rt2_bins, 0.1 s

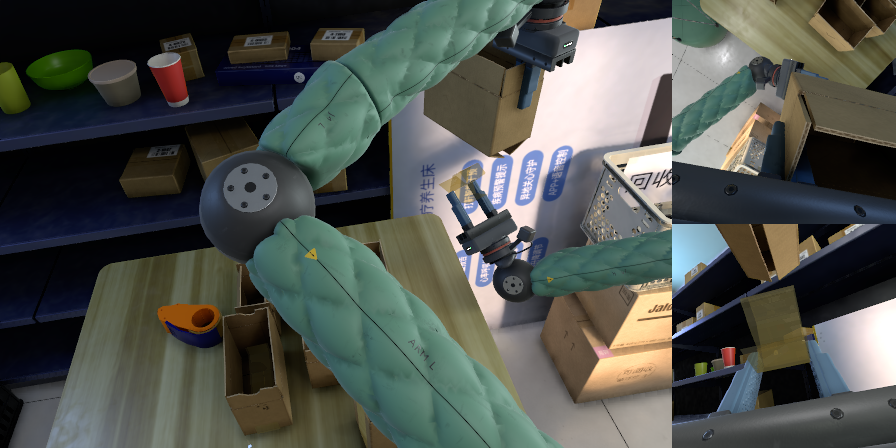R 808 399 321, 62 52 58, 64 -77 0, 47. L 738 335 576, 1 0 -100, 77 64 0, 2. Camera 25 492 979, 70 17 -69, 15 -99 -9

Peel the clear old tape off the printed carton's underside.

0 128 128 128 127 128 128 168 128 128 128 128 128 128 255
